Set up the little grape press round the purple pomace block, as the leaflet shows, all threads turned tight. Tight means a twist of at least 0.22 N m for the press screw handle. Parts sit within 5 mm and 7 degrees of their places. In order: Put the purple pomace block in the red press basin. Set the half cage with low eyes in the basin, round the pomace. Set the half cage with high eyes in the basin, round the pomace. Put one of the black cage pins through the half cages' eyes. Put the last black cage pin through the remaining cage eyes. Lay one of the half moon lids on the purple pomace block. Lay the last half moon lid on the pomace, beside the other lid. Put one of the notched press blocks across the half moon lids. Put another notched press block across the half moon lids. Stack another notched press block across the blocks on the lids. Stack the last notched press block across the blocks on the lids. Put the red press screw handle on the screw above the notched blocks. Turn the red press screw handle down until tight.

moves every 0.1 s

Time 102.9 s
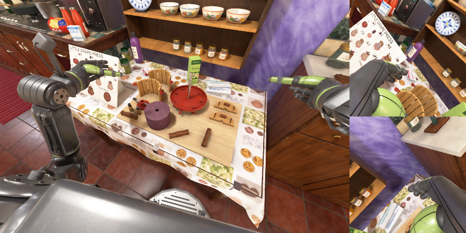C552 R585557332465536586593521528096t515488623i521606624m504606625r487607622l472604602e632563238 L441562357567536565571496429096t515512623i521394624m504394625r487393622l472396602e410613280

R500499499 L500499499
R500497499 L500497499
R500490499e500491500 L500490499e500491500
R499482499e500482500 L500482500e500483499
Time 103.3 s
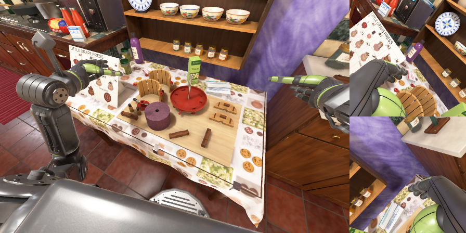C552 R586556332465536586593521528096t515488623i521606624m504606625r487607622l472604602e632564238 L441561357567536565571496429096t515512623i521394624m504394625r487393622l472396602e410614281

R500475500e500477501 L499475500e500477501
R500473500e500477502 L499473499e499475505
R500475499e500478501 L500476499e499477502
R499478499e500479500 L500478499e500479500
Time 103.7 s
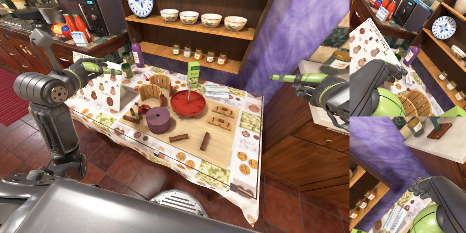C552 R586555332465537586593521528096t515488623i521606624m504606625r487607622l472604602e632564239 L441560357567537565571496429096t515512623i521394624m504394625r487393622l472396602e409613282

R499478499e500479500 L500478499e500479500
R499479499e500480500 L499479499e500480499
R500484499e500481498 L499484499e501484494
R500492499e500488497 Le502491493
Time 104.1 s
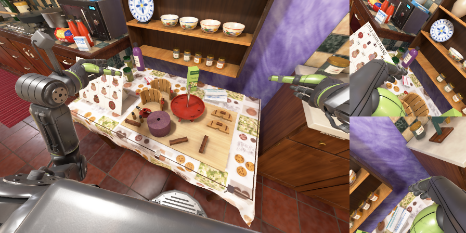C552 R586556332465537586593521528096t515488623i521606624m504606625r487607622l472604602e632564239 L441561357567537565571496429096t515512623i521394624m504394625r487393622l472396602e410613281

L500497499
hold
hold
hold
hold
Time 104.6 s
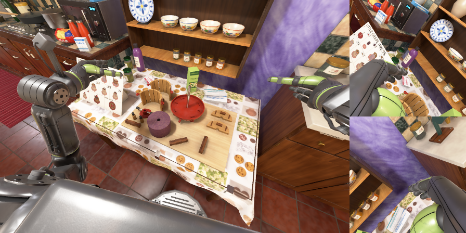C552 R586557332465537586593521528096t515488623i521606624m504606625r487607622l472604602e632563238 L441562357567536565571496429096t515512623i521394624m504394625r487393622l472396602e410613280

Lt514491502i501494498m500497500
Lt545465498i502482491m500486497r499494498l499499499
Lt559434481i504473484m500477494r498484493l497496498
Lt541414461i504470477m500466485r496469483l493489492
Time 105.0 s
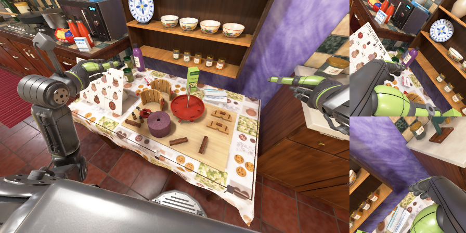C552 R586557332465537586593521528096t515488623i521606624m504606625r487607622l472604602e632563238 L441562357567536565571496429086t560480621i523378616m504380623r487386619l471396602e410613280

Lt501419454i503481483m500472484r497476485l490481483
Lt479447469i502490490m500479484r497481484l492487488
Lm501489490r498491490l495494493
Li501496495r499494494l498497496
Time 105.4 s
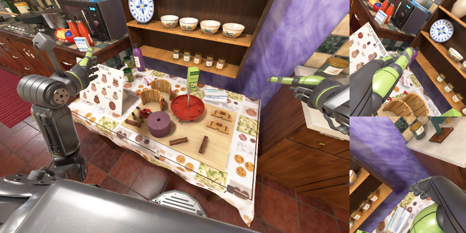C552 R586557332465537586593521528096t515488623i521606624m504606625r487607622l472604602e632563238 L441562357567536565571496429029t561399575i526361602m504348604r483358600l462381590e410613280

Lt495497499m500498498
Rt514509502i501506498m500502500 Li500497496
Rt545536498i502518491m500514497r499507498l499501499 Ll499499499
Rt559566481i504527484m500523494r498516493l497504498 Lt501500500
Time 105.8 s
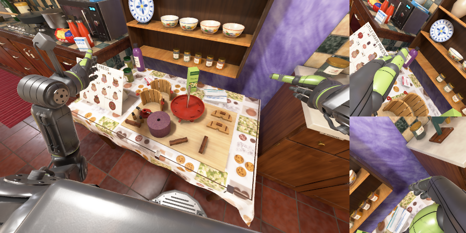C552 R586557332465537586593521528096t534499625i522612622m504611625r487608621l472604602e632563238 L441562357567536565571496429028t556396574i526360602m504347602r482355598l461380589e410613280

Rt541585461i504530477m500535485r496530483l493511492
Rt501581454i503519483m500528484l490519483
Rt480553468i502510490m501521484r497520484l492513488 Lt499500500l500500499
Rm501511490l495506493 Lt498499500
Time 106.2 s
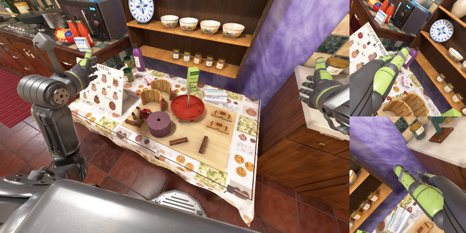C552 R586557332465537586593521528032t568596577i526638603m504648607r483639604l463619590e632563238 L441562357567536565571496429029t558397574i526360601m504347602r482355598l460380589e410613280

Rt489507498i501504495r499506494l498503496
R498499499t494503499 L500500498t499500500l499496495
R491503500499499501500i500503496 L503503499499500499500
R482508503498497503500l499501499 L506507499497501498500t499500500
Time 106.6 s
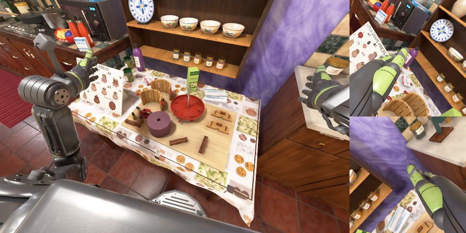C552 R584557332465537586593522529028t556604574i526640602m505654602r482645597l461620589e631564240 L442562357567537565571495429028t556396574i526360601m504347602r482355598l460380589e410613280

R471515506496495504500m500500499 L508511500495501498500
R462521509494494505500 L509513500494501498500
R457523510494493506500m499500500 L511517500493502497500
R456524510494493506500l500500499 L513520500492502497500
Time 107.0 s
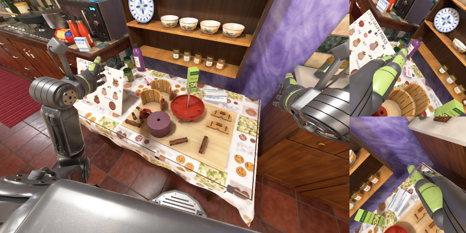C552 R569566335455540580588531535028t555604574i526640601m505654601r482645598l460620589e626570252 L446569357570540560569487429028t555396574i526360601m504347602r482355598l460379588e412615280

R456524509493493506500m500500501 L515522500491502497500
R456524509493493505500 L515523499491502496500l500498497
R456525510493493505500l499504495 L515524499490502496500
R456525510494493505500m500501498 L515524499490502496500
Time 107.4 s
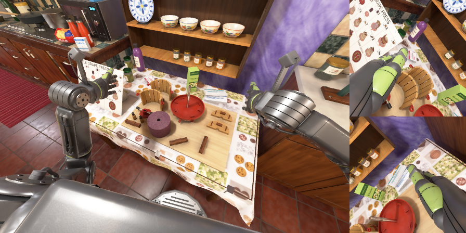C552 R549577339443544570582542540028t555604574i526640601m504654602r482645598l461619590e617577265 L453579357573543552566473430028t555396574i526360601m504347602r482355598l461379588e417617278

R456525509494493505500 L515524499491502496500
R456525509493494504500 L515525498491502497500
R456524509494494504500m500501498 L514525498490502497500
R456524509494494504500m500501498 L514525498490502497500
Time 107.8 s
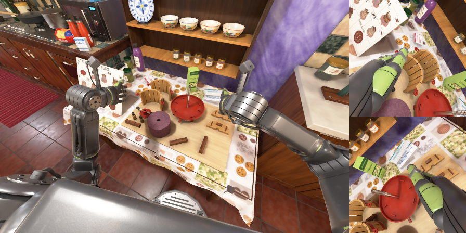C552 R530588344434546560574551543027t555604574i526640601m504652604r482645598l460621588e605584275 L460591356577546544562460433028t555396574i526360601m504347602r482355598l461379588e421620276

R456525509494494503500m500502497 L515525497490502496500
R456525509495495503500 L515525497490502496500
R456525508495495503500m500503496 L514525498491502497500
R457525508495495502500 L514524498491502497500
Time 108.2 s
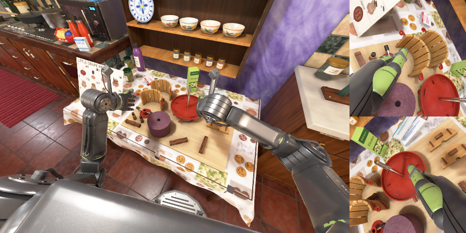C552 R510599347427547550568559544026t555604574i526640601m504651606r482645598l460621588e592589282 L466602355581548534558447438028t555396574i526360601m504347602r482355598l461379588e425623274

R457525509496496502500l500502497 L513524497491501497500e505503496
R457525509496496502500e471497515 L512524497492501498500
R459525508496496502500e475485518 L509520498494501499500
R463524508497497501500e474489515 L507516499496501499500
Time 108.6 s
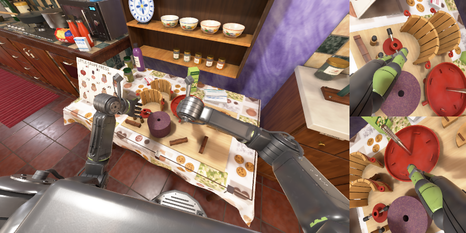C552 R490611351423548542563563544026t555604574i526640601m504651606r482645598l461621588e579589289 L471613354583548527554438444028t555396574i526360601m504347602r482355598l461379588e427624272

R472522505498498501500 L505513499497501499500
R483517502 L504511498498500499500
R493509500499500500500 L503506498
hold
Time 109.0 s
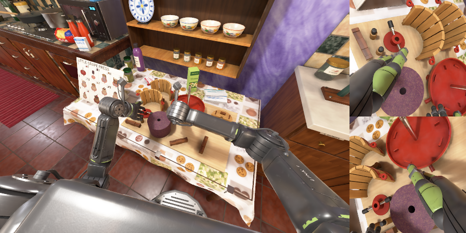C552 R481619353422548539562565544026t555604574i526640601m504651606r482645598l461620588e572589291 L473618354584548525553435446028t555396574i526360601m504347602r482355598l461379588e429625269

hold
hold
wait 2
R501498499
R501497498 L501497498
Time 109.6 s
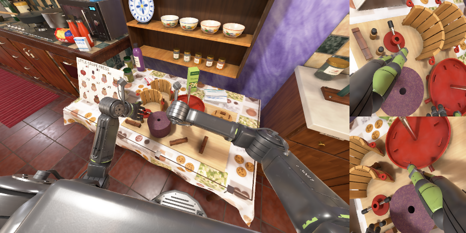C552 R481619353422549539562565544026t555604574i526640601m504651606r482645598l461620588e571589291 L473618354584548525553435446028t555396574i526360601m504347602r482355598l461379588e428625269

hold
hold
hold
R499508499 L502508499i501497496
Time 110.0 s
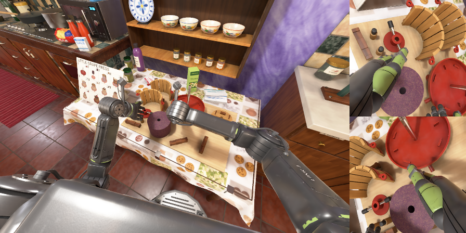C552 R481619353422549539562565544026t555604574i526640601m504651606r482645598l461620588e571589291 L473618354584548525553435446028t555396574i526360601m504347602r482355598l461379588e428625270

R497517498 L503518499500501500500
R496527497500499500500 L504528498
R496533498 L505533498
R497535499 L505535499
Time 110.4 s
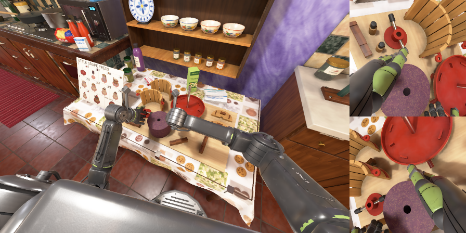C552 R480629353422549539562565544026t555604574i526640601m504651606r482645598l461620588e570594289 L474629354584548524553435445028t555396574i527360601m504347602r482355598l461379588e429627263

R497532499 L505534499l500501500
R496523499 L505526498
R495513499 L506517498
R493506499 L508509498l499496495
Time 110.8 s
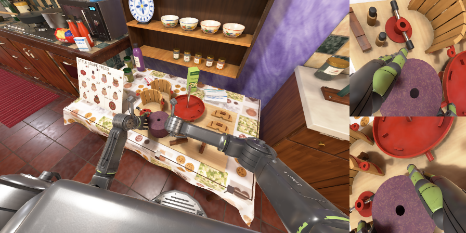C552 R477640353421548538562565544026t555604574i526640601m504651606r482645598l461620588e566598286 L476641354584548524553435445028t555396574i527360601m504347602r482355598l461382591e431628258

R492501500 L510502498
R491499500 L512499498
R489498500e491495505 L514499498i500498497
R486498499i501502497e490492507 L517499497i500499498e502500504
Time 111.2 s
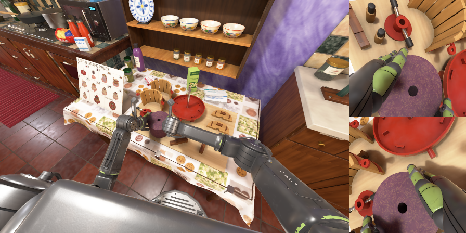C552 R475641354423550540564564543028t555604574i526643598m504652604r482645598l461620588e563597288 L478642354583549526555436446030t555396574i527355595m504347602r482355597l461379588e434629258

R485497499i501502497m500502497e490493506 L519499497e498499505
R485497498m500502497e491496503 Li500502502
Ri501500499m500501497r500501499e492499501 L516498497i500503503l500498497
Ri501500499m500501498r500501499 Li500504504r500502502l500498496
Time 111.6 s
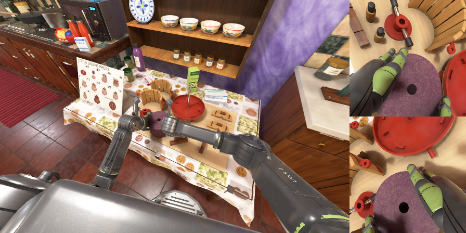C552 R475642354424551541565563542031t555604574i527646595m504655601r482646596l461620588e562595289 L479642354582550527556437447033t555396574i526351590m504346601r482353596l460378587e432628259

Ri501499499m500500498 Li501505505
R486495497i501499500m500500498r500499501 L515497497i501506506m500501501r500503503l499498496
R486487497i501498500m500500498e496491506 L515489497i501506506r500503504l499498496
R487476497501497504500i501499500e499482512 L516478497i501506506l499498496
R490461499i501499500m501501497r500499500e502477513 L517464499500503498500i502505506m501501501r500504504l500501500
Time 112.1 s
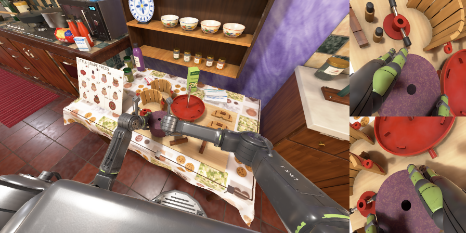C552 R475638354423550540564564542032t555604574i527647592m503656598r481648593l460622586e563592290 L480638354583550526555436447032t555396574i526352592m504346601r482353594l460378586e433628259

R494451501i501497503m502500498r501497503l500501498 L518455500i502504504r500504505l500499498
R498444504i500496504m502498500r502495505 L522448503i502504503r500505506
R503444507i500493507m502497502r502493507l501500499 L526447506i501503502m500501501r500506506
R507444510i500496505m502497504r502493508 L530448510i501503502r500506506l500498497e512485548
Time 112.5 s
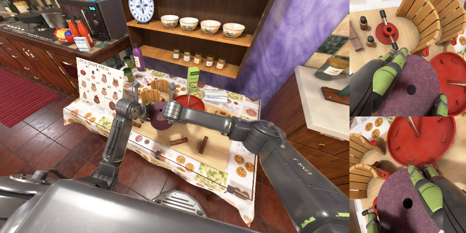C552 R479620356423550540564564542031t555604574i528645592m504655596r481648592l459623585e569582295 L485620356583550526556436447031t555396574i527353592m505347602r482353595l460378587e437625273

R510446512i500497505m502498504r503491510l502500499 L533450512i501502501r500507507l500498496e508480550
R511446514i500497505m502498504r503493509l502497502 L534451513i501502501r500506507l500498496e513476550
R511449515m502497504r503492509l502500499 L535453513i501502500l500498495e513472547
R513450516i499496506m501497504r503492510l502500498 L536454515i501502501m500501502l500497495e517469545
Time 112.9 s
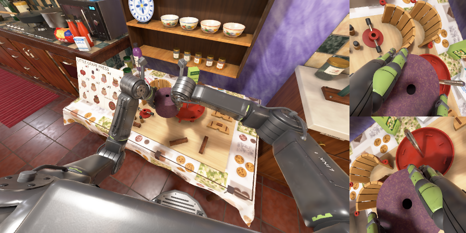C552 R488600363423550540564564542030t555604574i528645594m505654599r482648593l459623586e575571297 L494601363583550526556435448033t555396574i527351590m505346600r482352593l460376584e440615293

R514451518m501497504r503491510l502501496 L536455517i501503502l500497494e518466542
R517455520i499496505m500498504r503491511l502502496 L538457519501503498500i501503502m500504505r501510511l500500499e516462540
R519458523i499496506m500497504 L539459522i501503503m500506508r501511512l500501502e514458538
R521466526i499498504m500496505r503490512l499500500 L541467525i501504504m501507509r501511513l500503505e514458533
